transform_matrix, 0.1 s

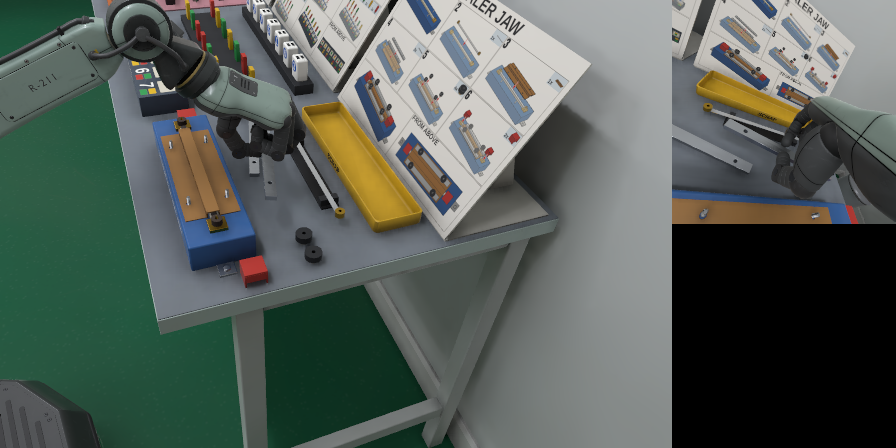R 667 -70 860, 13 0 -99, 88 -45 12, 3, tips 22 39 128, 25 69 131, 8 54 76, -13 51 67. Base. Camera 375 -690 1361, 42 61 -68, 86 -51 7
matrix: 0.450 0.883 0.134 0.667 0.891 -0.454 0.003 -0.070 0.064 0.118 -0.991 0.860; gripper: 0.003; thumb: 0.022 0.039 0.128; index: 0.025 0.069 0.131; middle: 0.008 0.054 0.076; ring: -0.013 0.051 0.067
base: 0.000 0.000 0.000

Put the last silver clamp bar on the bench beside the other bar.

matrix: 0.473 0.872 0.127 0.680 0.878 -0.479 0.015 -0.074 0.074 0.104 -0.992 0.829; gripper: 0.000; thumb: 0.023 0.047 0.124; index: 0.026 0.061 0.126
